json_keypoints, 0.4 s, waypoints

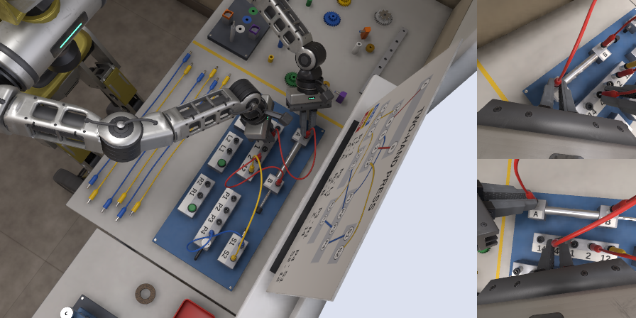R 573 138 74, 41 14 -90, 32 -95 -1, 11. L 652 205 68, 41 -50 -76, -78 -63 0, 11. Base. Camera 649 -335 1163, -10 32 -94, 86 50 8
{"right": {"points": [524.8, 120.8, 182.4, 568.5, 152.5, 74.1, 578.4, 123.5, 74.0]}, "left": {"points": [603.2, 264.7, 159.8, 640.2, 195.2, 67.9, 664.0, 214.4, 68.1]}, "base": [0.0, 0.0, 0.000]}

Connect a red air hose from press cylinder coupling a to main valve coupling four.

{"right": {"points": [526.8, 121.6, 174.5, 567.2, 159.6, 65.7, 581.9, 116.5, 65.7]}, "left": {"points": [604.2, 264.8, 158.1, 645.3, 198.9, 66.0, 660.8, 211.5, 66.1]}, "base": [-0.1, 0.0, 0.000]}
